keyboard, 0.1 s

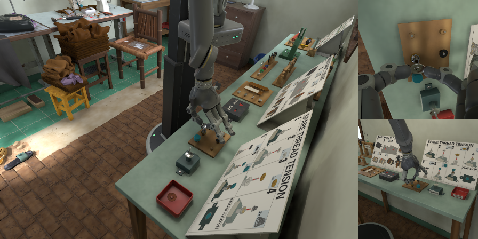R 142 538 607, 16 98 -10, 69 -18 -70, 21, tips 0 -24 158, 30 108 170, 0 20 160, -30 106 170. Camera 603, 5 65 76, 100 -8 0

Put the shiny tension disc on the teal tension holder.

> a7 r5 s14 k2 q3 j2 x15
